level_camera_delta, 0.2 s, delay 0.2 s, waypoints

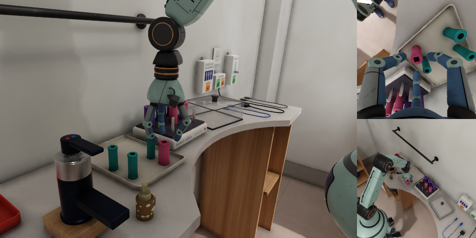R -27 259 614, -1 100 0, -96 0 27, 50, tips 0 -33 147, 28 17 146, -28 16 147. Base. Camera 350, 1 33 94, 100 -4 0

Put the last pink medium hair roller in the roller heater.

R500515499500500500490t500505500i496497500m505497500 B500500500
